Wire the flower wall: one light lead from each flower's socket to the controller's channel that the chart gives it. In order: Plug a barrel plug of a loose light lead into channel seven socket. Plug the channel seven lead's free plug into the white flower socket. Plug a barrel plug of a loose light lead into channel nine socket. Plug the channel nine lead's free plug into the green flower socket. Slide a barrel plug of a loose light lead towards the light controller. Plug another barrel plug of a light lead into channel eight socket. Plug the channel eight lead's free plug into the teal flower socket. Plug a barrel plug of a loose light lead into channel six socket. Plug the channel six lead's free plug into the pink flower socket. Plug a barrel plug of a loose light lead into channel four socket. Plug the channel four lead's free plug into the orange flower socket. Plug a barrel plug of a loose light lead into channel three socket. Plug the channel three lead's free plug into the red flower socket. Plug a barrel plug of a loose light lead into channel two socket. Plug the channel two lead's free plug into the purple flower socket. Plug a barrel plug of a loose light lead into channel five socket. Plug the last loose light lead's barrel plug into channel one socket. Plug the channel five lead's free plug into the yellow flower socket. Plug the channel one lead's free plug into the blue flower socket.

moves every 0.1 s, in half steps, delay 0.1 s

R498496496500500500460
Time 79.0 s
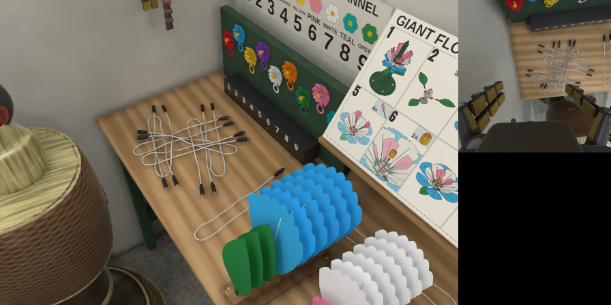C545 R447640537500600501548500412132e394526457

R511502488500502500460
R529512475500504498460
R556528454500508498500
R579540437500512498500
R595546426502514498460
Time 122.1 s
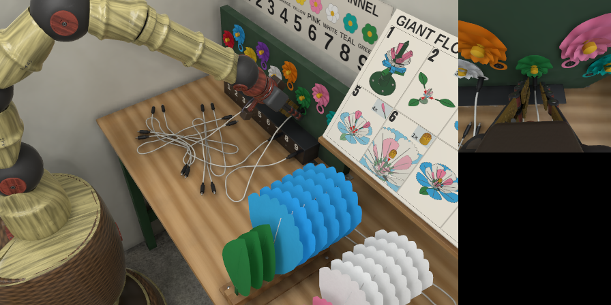C545 R541692491555576536555500416024e417582436

R415458432496522510500
R431478429496530510500
R463500438496536510500
R486516445498538510500
R490518448498540508500
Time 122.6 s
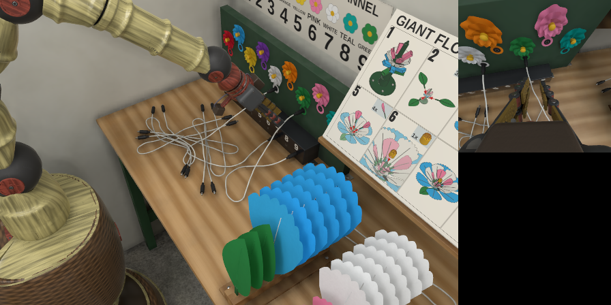C545 R526686476556580521535501406024e406571433

R499522440500546506500
R513528436502554506500
R527538433504560506500
R537548426504570506500
R546558412506580504500
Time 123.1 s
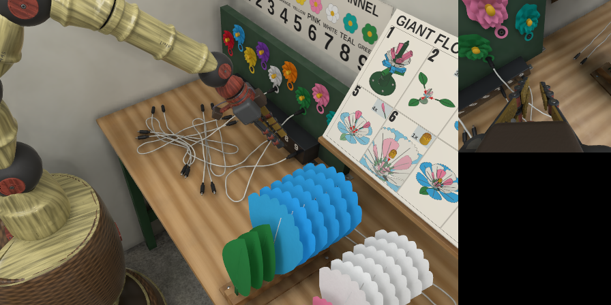C545 R529695461555584499492504400024e412577435

R558560402508584502500
R570556401506578498500
R582548407504566494500
R590542412502552492500
R583532421502536492500
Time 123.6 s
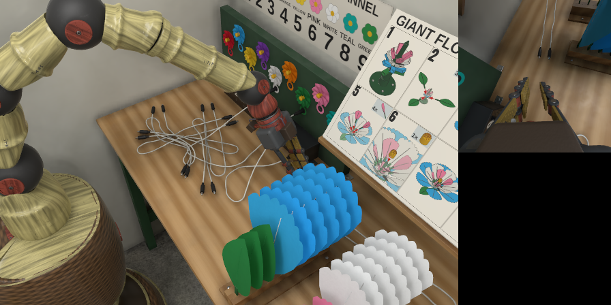C545 R547709439544585472434509425024e434593436

R569522429500522494500
R546512446500512496500
R530504463
R515500483
R504498494
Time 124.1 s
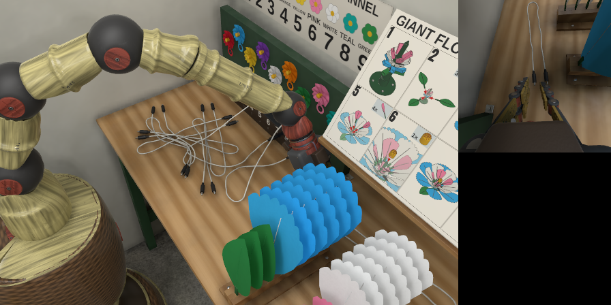C545 R561714425541585466424512436024e444600433

hold
hold
hold
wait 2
R496496502
hold
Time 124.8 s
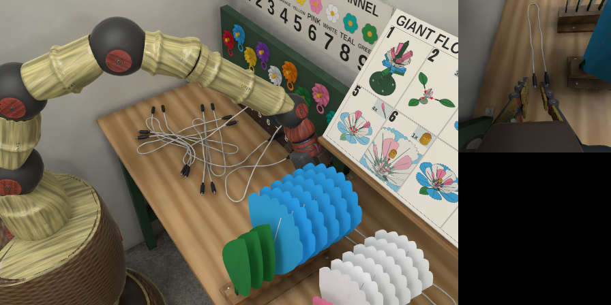C545 R561714425542584466424512436024e444601433

hold
hold
R504502496500498500496
R512510493
R512516491
R510518490
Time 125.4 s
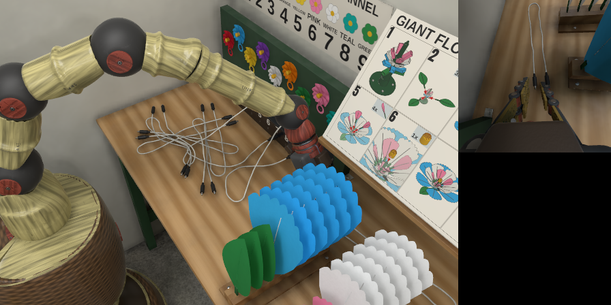C545 R563716424542584467425512435023e446603432

R506516490
R504514492
R502508494
R502506496
hold
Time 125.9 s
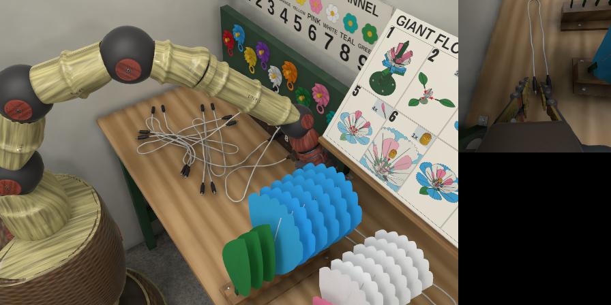C545 R565720422542584467425512435020e448605432

hold
R498504498
R498504496498500500488
hold
hold
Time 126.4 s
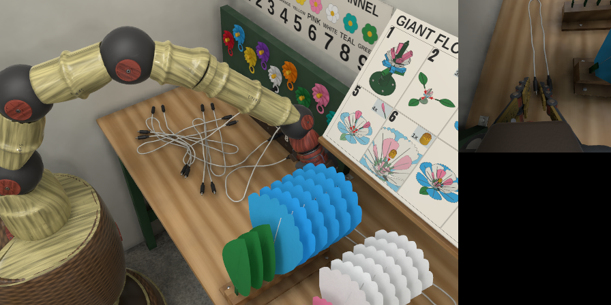C545 R565720422543584467425512435020e448605431

hold
R496504496
hold
hold
hold
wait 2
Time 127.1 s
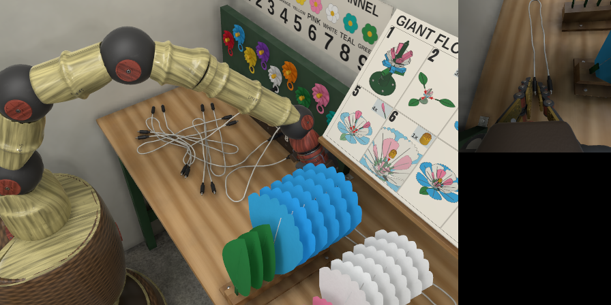C545 R566720422543584467425513435011e448605431

R486500511
R475494527
R462492550
R455490564
R453492572
R453492570
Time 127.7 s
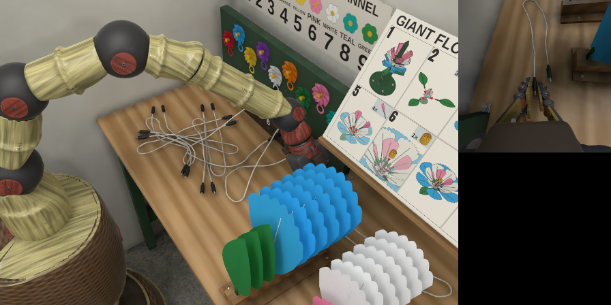C545 R558719432542584466425512435011e442602437

R453496570
R453498570
R453498568
R453500566
R460500556
